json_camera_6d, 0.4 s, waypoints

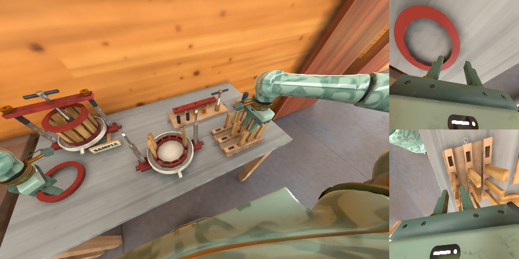R 237 -12 568, 0 62 78, -42 -71 57, 28. L -539 221 500, 0 63 77, 81 45 -37, 50. Base. Camera 1390, 0 -63 -78
{"right": {"position": [0.237, -0.012, 0.568], "rotation": [-0.908, 0.327, -0.263, -0.420, -0.710, 0.566], "gripper": 0.028}, "left": {"position": [-0.539, 0.221, 0.500], "rotation": [0.584, -0.627, 0.515, 0.812, 0.454, -0.367], "gripper": 0.050}, "base": [0.000, 0.000, 0.000]}

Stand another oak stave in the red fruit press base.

{"right": {"position": [0.238, 0.019, 0.610], "rotation": [-0.908, 0.324, -0.265, -0.419, -0.709, 0.568], "gripper": 0.028}, "left": {"position": [-0.539, 0.221, 0.501], "rotation": [0.584, -0.627, 0.515, 0.812, 0.455, -0.367], "gripper": 0.050}, "base": [0.000, 0.000, 0.000]}
